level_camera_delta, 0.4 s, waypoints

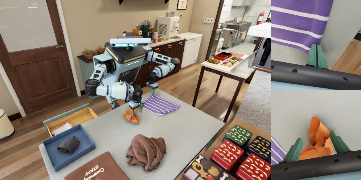R 14 761 916, 0 100 2, -78 1 -62, 70. L 184 825 1304, 12 99 -11, -73 17 67, 1. Base. Camera 1649, 0 51 86, 100 0 0

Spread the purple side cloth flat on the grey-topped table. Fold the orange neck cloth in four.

R516540473499505499492 L500500500500500500501 B500500500
